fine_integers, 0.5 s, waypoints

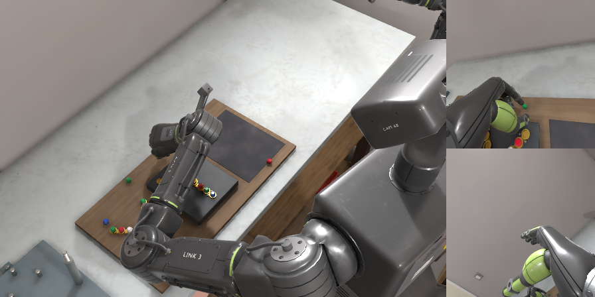R 369 -256 489, 30 95 6, 95 -30 7, 96, tips 15 -12 123, 21 106 124, 4 106 125, -13 107 122, -28 104 102. L 571 88 58, 21 -26 -94, -79 -62 0, 10, tips 15 -30 124, 16 -65 126, 6 -44 74, -9 -40 63, -21 -40 57. Camera -157 536 1093, 48 -41 -78, -65 -76 0
36872,-25610,48853,-13504,-10709,-15176,9600,1493,-1201,12307,2112,10563,12425,394,10632,12533,-1255,10667,12163,-2815,10435,10223,57113,8788,5767,26635,-12940,4562,972,1485,-2952,12417,1559,-6453,12569,623,-4395,7404,-941,-3979,6307,-2142,-3997,5737

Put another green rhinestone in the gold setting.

36850,-25622,48847,-13500,-10715,-15180,9600,1492,-1200,12307,2112,10562,12425,393,10631,12533,-1256,10666,12164,-2816,10434,10224,57885,9058,4895,26210,-11996,6183,1036,1487,-2902,12420,1552,-6484,12566,618,-4393,7434,-1041,-3978,6650,-2150,-3895,5963
